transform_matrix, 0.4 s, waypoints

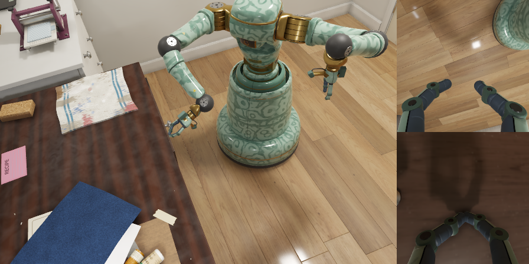R 598 -153 636, 73 -53 -42, 59 81 0, 0, tips 0 -2 95, 0 4 97. L 400 330 815, 0 0 -100, -94 -34 0, 22, tips 0 17 97, 0 -16 97. Camera 1202 358 1528, -55 -35 -76, -43 90 -10
right matrix: -0.345 0.586 0.734 0.598 0.246 0.811 -0.531 -0.153 -0.906 -0.003 -0.423 0.636; gripper: 0.000; thumb: 0.000 -0.002 0.095; index: 0.000 0.004 0.097
left matrix: 0.342 -0.940 0.005 0.400 -0.940 -0.342 0.000 0.330 0.002 -0.004 -1.000 0.815; gripper: 0.022; thumb: 0.000 0.017 0.097; index: 0.000 -0.016 0.097

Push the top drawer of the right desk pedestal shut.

right matrix: -0.283 0.575 0.768 0.633 0.192 0.818 -0.542 -0.189 -0.940 -0.006 -0.342 0.631; thumb: 0.000 0.003 0.094; index: 0.000 -0.005 0.092
left matrix: 0.343 -0.939 0.005 0.400 -0.939 -0.343 0.000 0.330 0.002 -0.004 -1.000 0.814; gripper: 0.023; thumb: 0.000 0.017 0.096; index: 0.000 -0.017 0.097
